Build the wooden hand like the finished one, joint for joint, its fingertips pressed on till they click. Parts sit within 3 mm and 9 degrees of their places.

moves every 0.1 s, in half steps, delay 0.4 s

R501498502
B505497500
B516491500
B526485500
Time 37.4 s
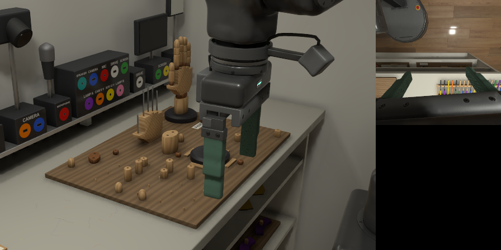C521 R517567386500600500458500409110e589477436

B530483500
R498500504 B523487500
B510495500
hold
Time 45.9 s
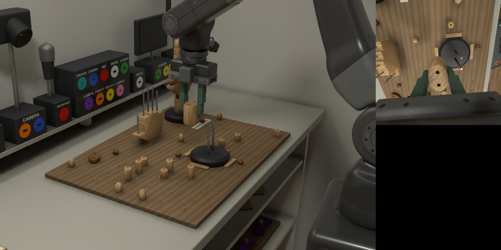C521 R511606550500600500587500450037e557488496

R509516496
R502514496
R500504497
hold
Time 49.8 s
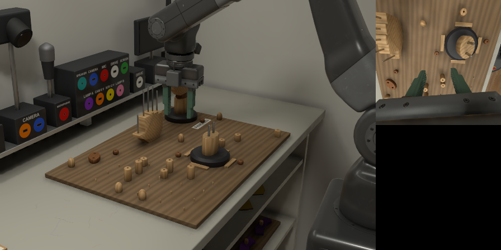C521 R493610544501600500595500468050e546493495

R406530491500478500500
R406532491500478500500
R408534492500478503500
R420542493500480503500
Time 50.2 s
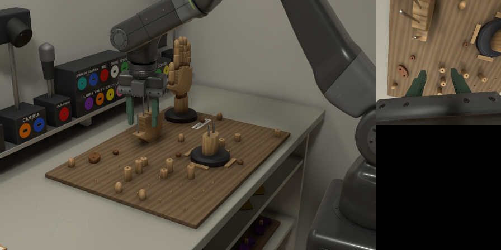C521 R471617542500600500599499485050e531504497

R435546494501482502500
R462542496501490502500
R486532498
R500516500
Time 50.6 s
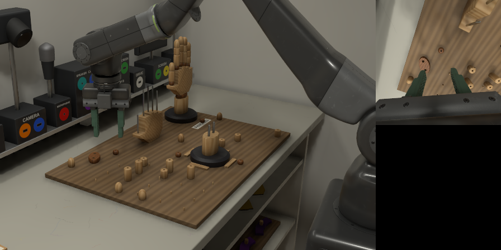C521 R451626541501600500600499502050e518519497

hold
hold
hold
R502512499500498500500
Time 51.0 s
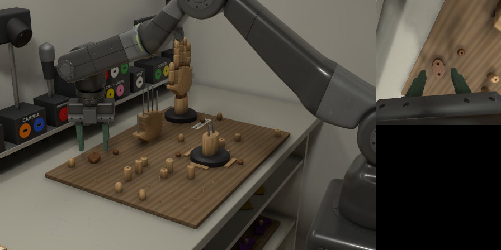C521 R446633540500600500600500507050e513526497

R502526499
R502528499
R503522500
R503510500
hold
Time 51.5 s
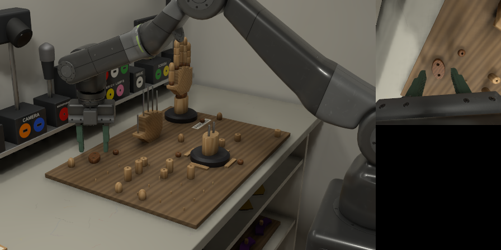C521 R446635540500600500600500507050e512528498

hold
R502498499500500500460
R502500499500500500460
R502500499500500500460
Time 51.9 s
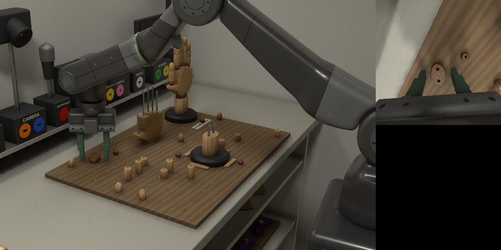C521 R446639540500600500600500507050e511529498

hold
R502498499500500500465
hold
R503488500
R506470501
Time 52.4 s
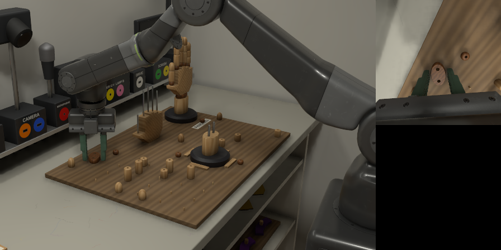C521 R446639540500600500600500507029e511529498

R524454502500506500500
R552444503500514500500
R576444505500518500500
R593452507500522500500
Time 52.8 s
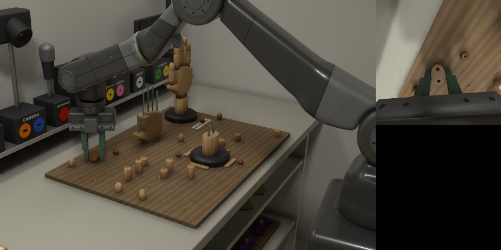C521 R446637540500600500600500507028e512528498

R602460508500524500500
R602460508500522500500
R600460506499522498500
R600462506499524498500
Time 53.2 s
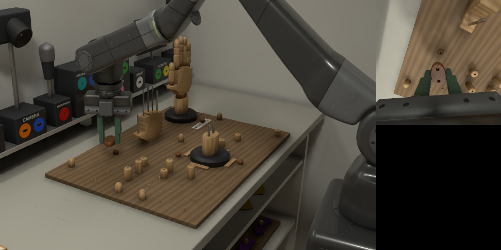C521 R461625542500600500600500494028e523513497

R602462508500524500500
R603460507502522499500
R602460505500522497500
R600462506499522498500
